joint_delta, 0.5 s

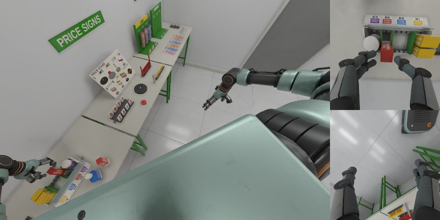R joints -31 88 105 79 -60 -73, 358 -507 290, 0 0 -100, 0 100 0, 126, tips 0 -75 146, 12 74 147, -12 74 147. L joints 8 45 65 45 -80 -64, 423 577 185, 0 0 -100, -69 72 0, 39, tips 0 29 145, 12 -27 146, -12 -27 146. Torso joints 945. Base. Camera 115 -28 911, 46 -21 -86, -42 -91 0

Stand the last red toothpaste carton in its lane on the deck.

R501499500500499500500 L379491757488434545509t500504500i500495500m500495500 B500500500
